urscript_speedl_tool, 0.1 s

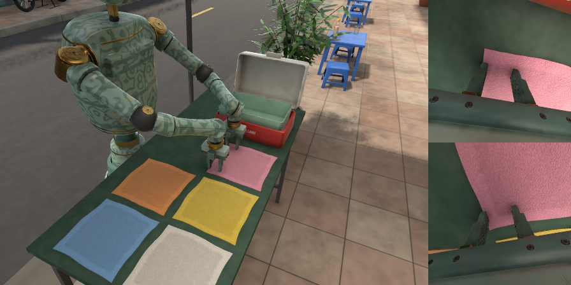R 19 836 968, 0 100 2, 91 0 -42, 40. L 105 839 1132, 0 100 0, 90 0 -43, 40. Base. Camera 854, 1 59 81, 100 -2 0

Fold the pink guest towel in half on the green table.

speedl(in_tool([0.002, 0.002, 0.017, 0.00, 0.00, 0.00]), a=5) # right
rq_move(162) # right
speedl(in_tool([0.000, 0.003, 0.026, 0.00, 0.00, 0.00]), a=5) # left
rq_move(161) # left
set_base([0.000, 0.000, 0.00])
